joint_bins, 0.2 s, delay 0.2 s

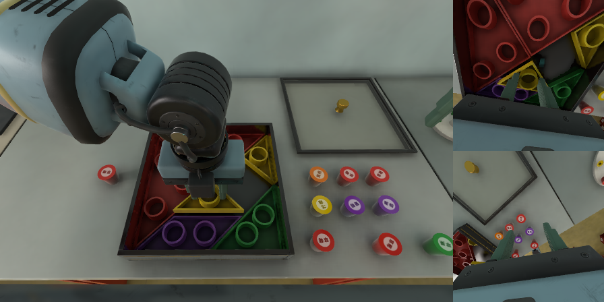R joints 140 70 -88 117 -75 104 -105, 427 -348 179, 0 0 -100, -43 -90 0, 60. L joints 137 19 -102 121 -81 77 -80, 372 32 66, 0 -1 -100, 0 -100 1, 39. Torso joints 329. Base. Head 0 55. Camera 211 0 418, 58 0 -82, 0 -100 0

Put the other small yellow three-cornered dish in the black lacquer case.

128 128 128 128 128 128 128 139 123 127 123 128 120 125 130 67 128 128 128 128 128 128
